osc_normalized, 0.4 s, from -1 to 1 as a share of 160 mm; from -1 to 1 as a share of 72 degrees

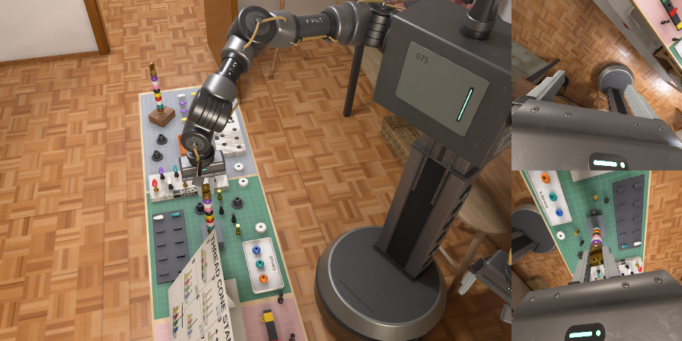R 654 -279 236, 0 0 -100, 90 -44 0, 22. L 484 402 403, 0 0 -100, 0 -100 0, 110. Camera 1032 405 1160, -42 -52 -74, -78 63 0

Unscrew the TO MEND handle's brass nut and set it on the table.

[0.002, -0.003, 0.001, -0.002, -0.002, 0.637, 0.33, 0.000, 0.000, 0.000, 0.000, 0.000, 0.000, -1.00]
